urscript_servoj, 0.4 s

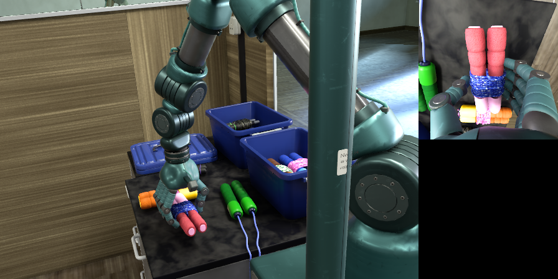R joints -34 36 120 0 24 -63, 423 267 771, 1 0 -100, -11 99 0, 61, tips 0 -42 144, 35 33 146, 12 37 147, -12 37 147, -35 34 146. Camera -447 438 1307, 89 -26 -37, -31 -95 -7
servoj([-0.5881, 0.6305, 2.0950, 0.0032, 0.4104, -1.0929])
rq_move(132)
set_thumb([0.000, -0.042, 0.144])
set_index([0.035, 0.033, 0.146])
set_middle([0.012, 0.037, 0.147])
set_ring([-0.012, 0.037, 0.147])
set_little([-0.035, 0.034, 0.146])

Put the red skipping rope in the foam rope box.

servoj([-0.5139, 0.4809, 2.0776, 0.0006, 0.5844, -0.9325])
rq_move(159)
set_thumb([0.000, -0.043, 0.144])
set_index([0.035, 0.035, 0.146])
set_middle([0.012, 0.035, 0.147])
set_ring([-0.012, 0.035, 0.147])
set_little([-0.035, 0.035, 0.146])
